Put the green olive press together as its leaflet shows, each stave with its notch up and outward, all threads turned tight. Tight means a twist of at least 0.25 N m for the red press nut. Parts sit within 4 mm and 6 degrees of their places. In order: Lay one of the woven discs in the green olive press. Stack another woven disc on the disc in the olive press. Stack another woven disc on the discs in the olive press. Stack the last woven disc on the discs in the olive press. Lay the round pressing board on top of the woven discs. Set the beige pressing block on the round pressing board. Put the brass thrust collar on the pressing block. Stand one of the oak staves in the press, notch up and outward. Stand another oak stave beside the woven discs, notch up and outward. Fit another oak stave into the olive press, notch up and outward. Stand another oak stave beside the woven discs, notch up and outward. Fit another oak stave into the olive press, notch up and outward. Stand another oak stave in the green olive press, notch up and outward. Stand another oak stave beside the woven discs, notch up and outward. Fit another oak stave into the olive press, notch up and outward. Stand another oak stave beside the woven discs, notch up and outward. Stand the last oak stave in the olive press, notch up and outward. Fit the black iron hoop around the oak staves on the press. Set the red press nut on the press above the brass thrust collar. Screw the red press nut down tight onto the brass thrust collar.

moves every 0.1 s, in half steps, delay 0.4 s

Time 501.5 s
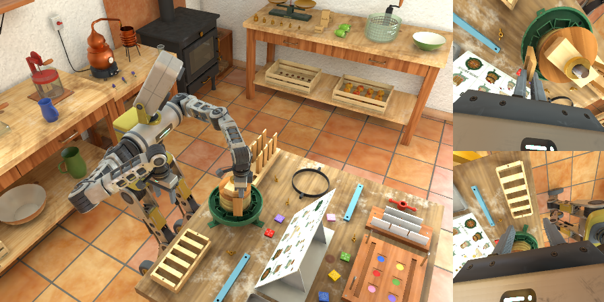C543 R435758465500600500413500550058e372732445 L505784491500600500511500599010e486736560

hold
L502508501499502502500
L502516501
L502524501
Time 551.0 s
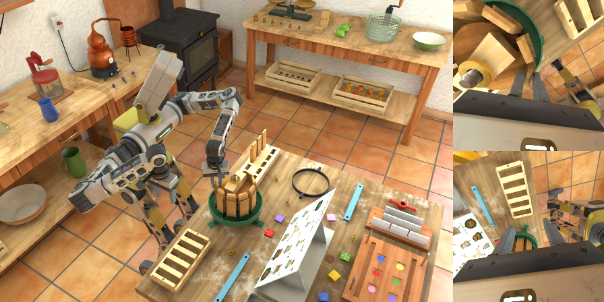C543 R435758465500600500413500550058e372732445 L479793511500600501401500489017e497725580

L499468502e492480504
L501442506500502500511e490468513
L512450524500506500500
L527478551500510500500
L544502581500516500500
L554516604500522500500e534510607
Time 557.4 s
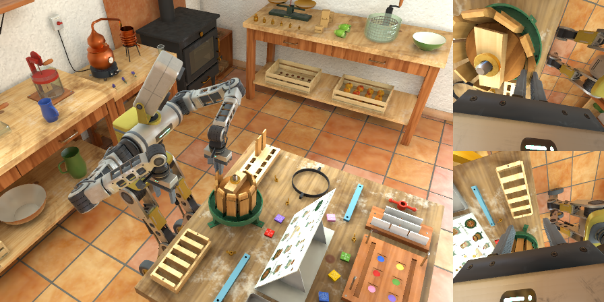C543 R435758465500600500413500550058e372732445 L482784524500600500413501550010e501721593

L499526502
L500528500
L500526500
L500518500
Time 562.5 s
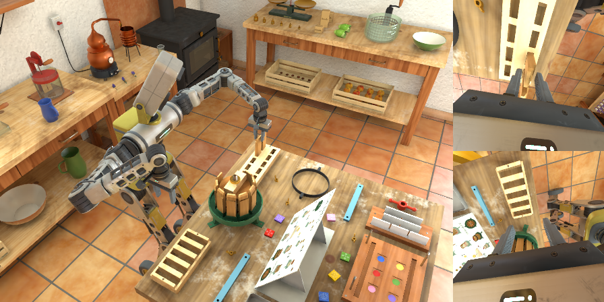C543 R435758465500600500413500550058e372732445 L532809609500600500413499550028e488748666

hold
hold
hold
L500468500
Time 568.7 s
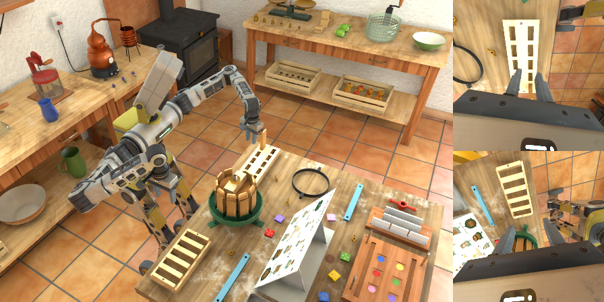C543 R435758465500600500413500550058e372732445 L522794589500600499426501567028e495738655

L531512562501488498500
L518506532501494498500
hold
hold
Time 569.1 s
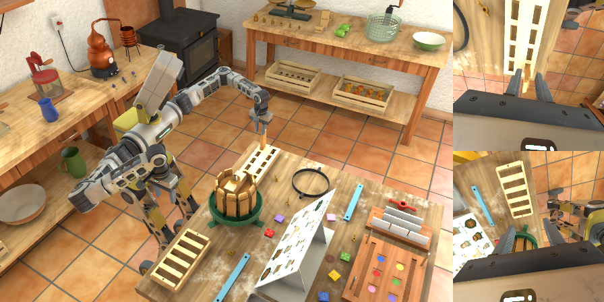C543 R435758465500600500413500550058e372732445 L534799613500600499415500553028e487746666

hold
hold
hold
L500500497
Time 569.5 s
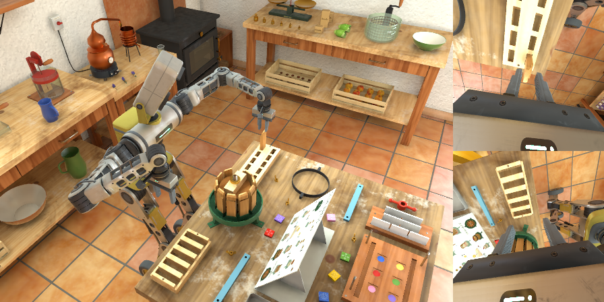C543 R435758465500600500413500550058e372732445 L537800619500600500413500550028e485748668

hold
hold
hold
L500518500
L500536500
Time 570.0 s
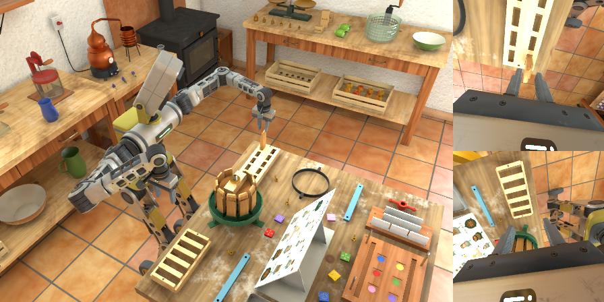C543 R435758465500600500413500550058e372732445 L537800618500600500413500550028e485748668

L500544500
L500538500
L500522500
hold
hold
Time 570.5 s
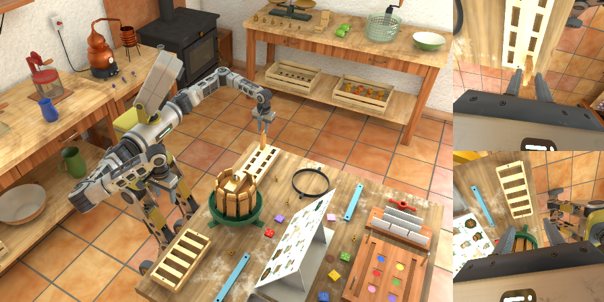C543 R435758465500600500413500550058e372732445 L537804618500600500413500550028e485748668

L500500500500500500472
hold
hold
hold
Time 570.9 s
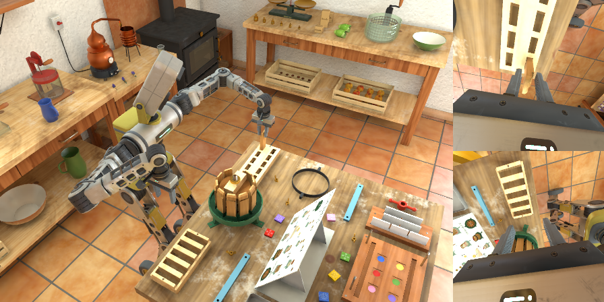C543 R435758465500600500413500550058e372732445 L537809618500600500413500550028e485749668

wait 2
L500466500
L498434496500502500500
L490430477500510500500e507480490
L479446451500522500500e515474484
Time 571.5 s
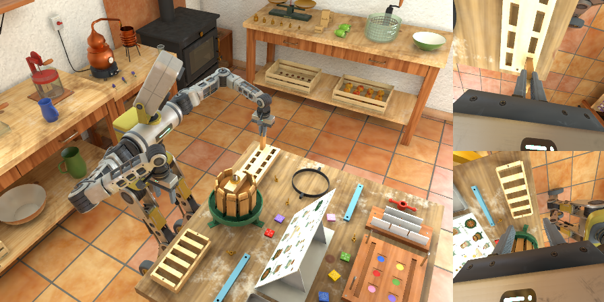C543 R435758465500600500413500550058e372732445 L537809618500600500413500550010e485749668

L465462420500538500500e525474474
L452474398502548501500e535470461
L446478386502554501500e542466449
L447476381500556500500e544460436
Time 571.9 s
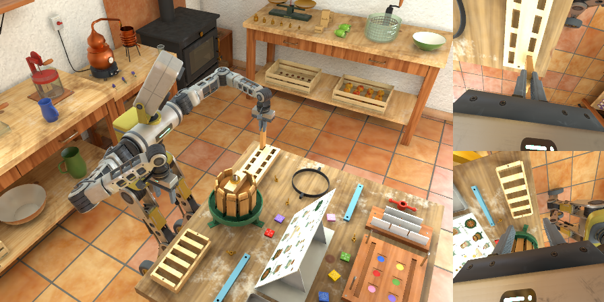C543 R435758465500600500413500550058e372732445 L536799616500600500415500552010e485747668

L446476380499558502500
L444476382497558500500
L444476382497556500500
L446476380500556500500e534462400
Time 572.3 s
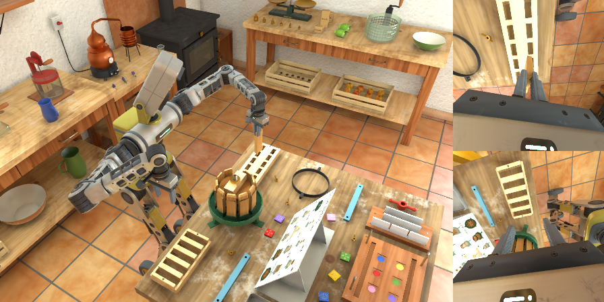C543 R435758465500600500413500550058e372732445 L527792596500600501436500577010e492741659

L446478380500556500500e528464391
L447482381500554500500e520472392
L457490394497544500500e514484400
L471498407497532500500e507492412
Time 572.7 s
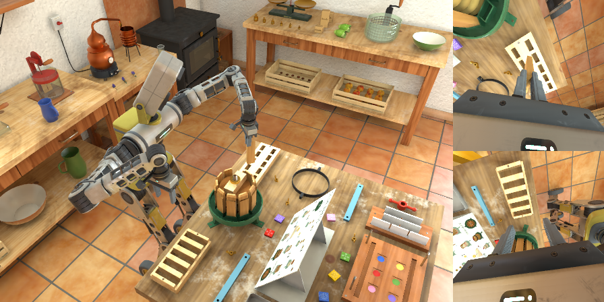C543 R435758465500600500413500550058e373732445 L514787571500600500474500597010e501733642

L484502425497518500500
L492504441
L498502466500502500500
hold
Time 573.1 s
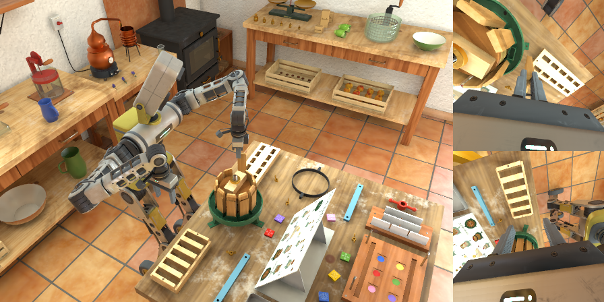C543 R435758465500600500413500550058e372732445 L503783547500600501512499599010e505727619

hold
hold
hold
hold
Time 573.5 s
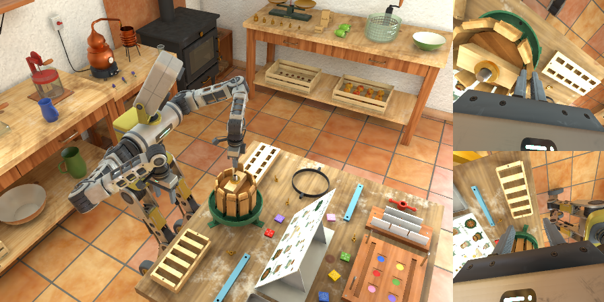C543 R435758465500600500413500550058e372732445 L500784534500600500521500598010e505727606

hold
L500498503
hold
hold
hold
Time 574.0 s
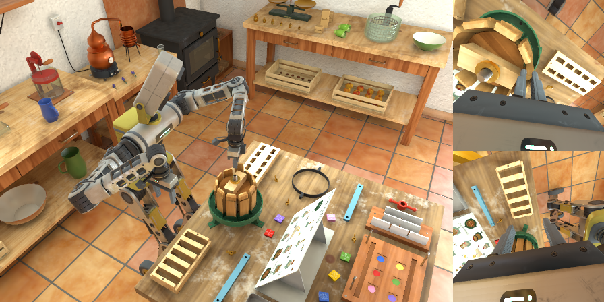C543 R435758465500600500413500550058e372732445 L501784534500600500521500598010e505727606

L498504499
L496508499501498498500
L497512500
L498514499
L500520500
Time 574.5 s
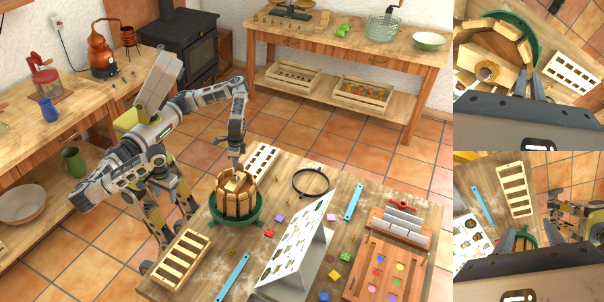C543 R435758465500600500413500550058e372732445 L501784535500600500521500598010e505727607

L500526500
L500528500
L500526500
L500516500
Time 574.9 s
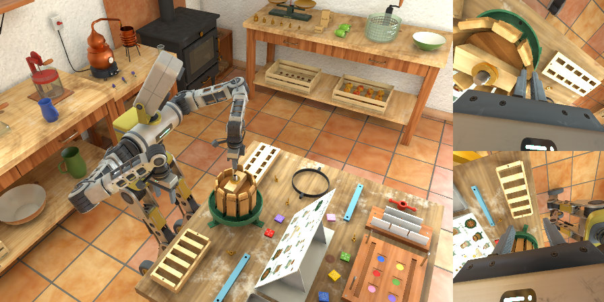C543 R435758465500600500413500550058e372732445 L500787534500600501520499598010e505728606

hold
hold
L500502503500500500510
L500502503500500500507
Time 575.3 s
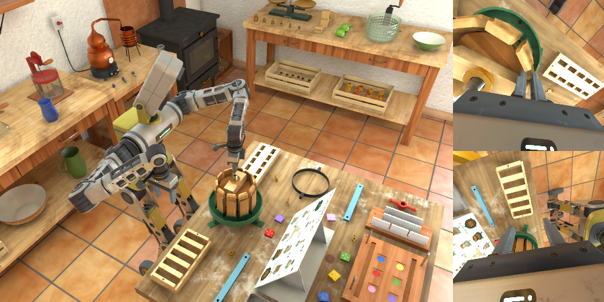C543 R435758465500600500413500550058e372732445 L500792534500600501520499598010e506730606

hold
hold
hold
hold
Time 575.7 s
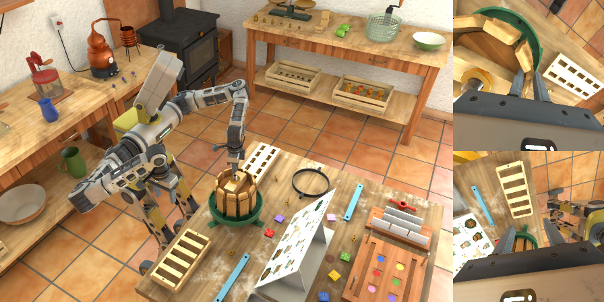C543 R435758465500600500413500550058e372732445 L500793535500600501520499598020e506731606

L502470501e494480505
L500442503500498500529e490468507
L500440510498482499500e491470516
L503456522500462500500e492476524
L505468539500438500500e491478538
L505474552500418500500e490478550
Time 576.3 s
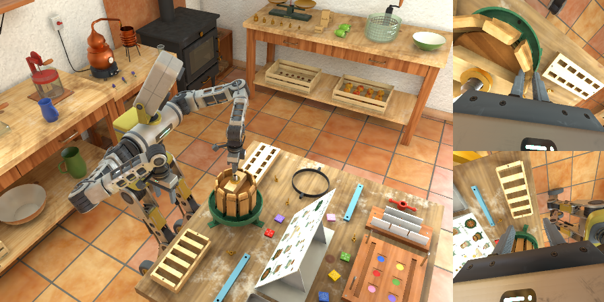C543 R435758465500600500413500550058e372732445 L500791535500600501520499598017e506729606

L505476559500404500500e488478559
L505474562500398500500e485480559
L505474562500396500500e481482561
L505474562500394500500e478482559
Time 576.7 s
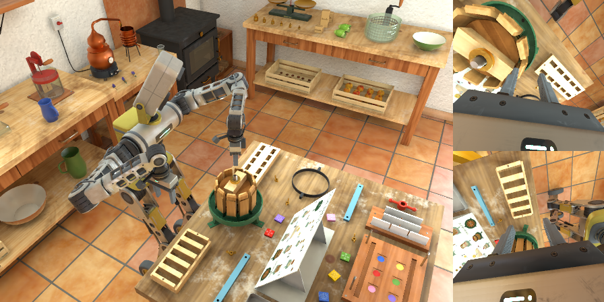C543 R435758465500600500413500550058e372732445 L501780540501600500493500600046e504724612

L505472562502394501500e475484559
L505472562500396503500e473488558
L505474562500396500500e473492558
L507474563500396500500e472494557
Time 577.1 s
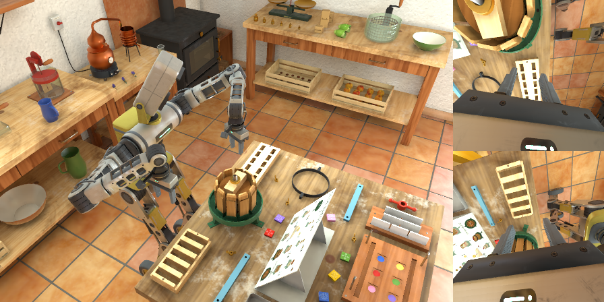C543 R435758465500600500413500550058e372732445 L502775553501600500428501570046e501719625

L505474562500396500500e471498554
L505474562500394500500e470502553
L505474562500394500500e470504550
L505474562502398501500e471506548
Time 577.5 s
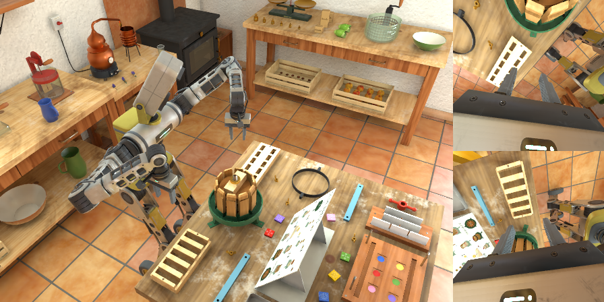C543 R435758465500600500413500550058e372732445 L504769566500600500400500500046e496717638

L505476556502406501500e478514541
L505480549500418500500e487524533
L505484536500438500500
L503488525500456500500
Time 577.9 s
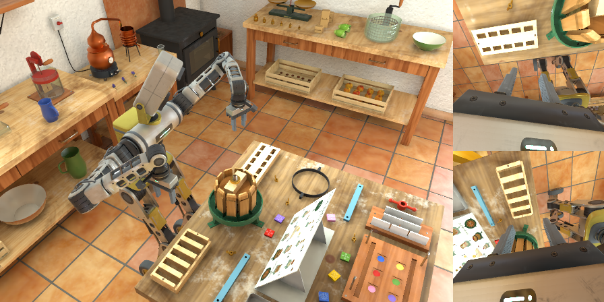C543 R435758465500600500413500550058e372732445 L505763579500600500429500430046e489717649

L500494513500476500500
hold
hold
hold
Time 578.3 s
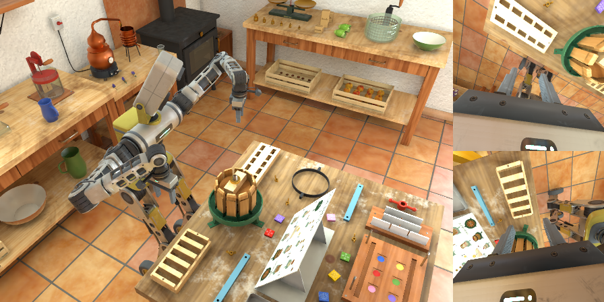C543 R435758465500600500413500550058e372732445 L506759590500600500481500402046e486721657

hold
B500500499
B501500492
B502500479
L501500498 B504500463
R498500499 B505500450
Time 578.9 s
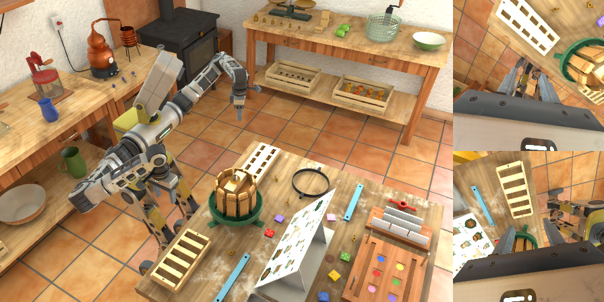C543 R435758465500600500413500550058e372732445 L506758591500600500492500400046e485721658

R498500499 L500500497 B506500439
R498500499 L500500497 B507499432
B508499428
R498502499500502500500 B508499427
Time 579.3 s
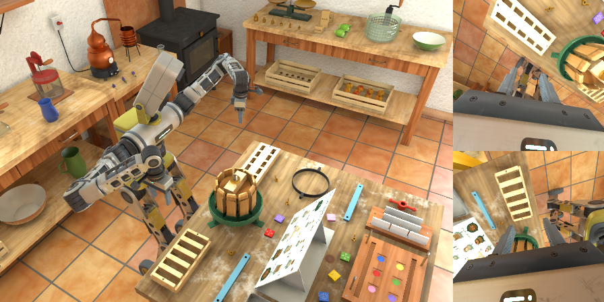C543 R430758462500600500416500554058e366732446 L508758585500600499486499401046e491721653

B507500430
B506500437
B506500448
B505500460
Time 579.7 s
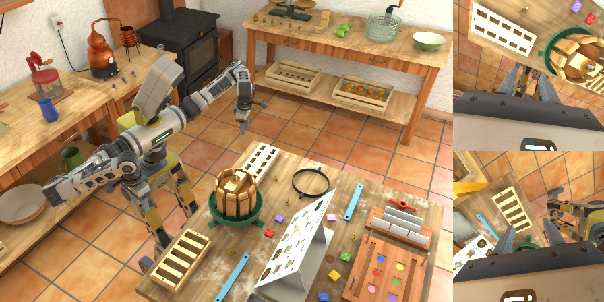C543 R410758456500600500428500570058e344733453 L511758561500600500467500406046e508721631

R503500500 L502500501 B503500474
B501500489
R502498501500498500500 L500500503500500500500
L500500503
